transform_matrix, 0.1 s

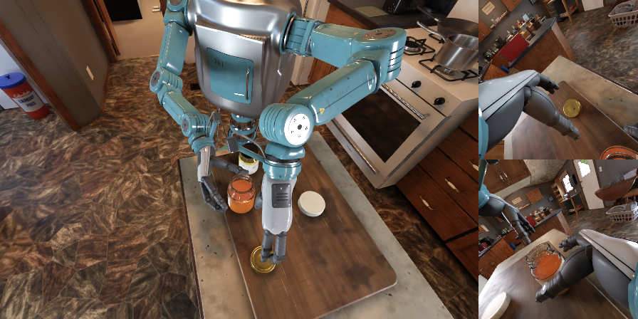R 561 261 80, 0 94 -34, 100 0 0, 96, tips 15 -13 123, 21 106 124, 4 107 125. L 645 375 136, 4 -10 -99, -82 -58 2, 94, tips 15 8 124, 21 -101 125, 4 -102 125. Camera 818 404 576, -55 -28 -79, -48 88 2
right matrix: 0.000 1.000 -0.004 0.561 0.343 0.004 0.939 0.261 0.939 -0.002 -0.343 0.080; gripper: 0.096; thumb: 0.015 -0.013 0.123; index: 0.021 0.106 0.124; middle: 0.004 0.107 0.125
left matrix: 0.575 -0.817 0.040 0.645 -0.811 -0.576 -0.098 0.375 0.103 0.024 -0.994 0.136; gripper: 0.094; thumb: 0.015 0.008 0.124; index: 0.021 -0.101 0.125; middle: 0.004 -0.102 0.125

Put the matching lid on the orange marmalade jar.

right matrix: 0.002 1.000 -0.002 0.561 0.345 0.002 0.939 0.277 0.939 -0.003 -0.345 0.074; index: 0.021 0.106 0.125
left matrix: 0.619 -0.785 0.014 0.665 -0.785 -0.619 -0.031 0.396 0.033 0.008 -0.999 0.108; thumb: 0.015 0.008 0.125; index: 0.021 -0.102 0.126
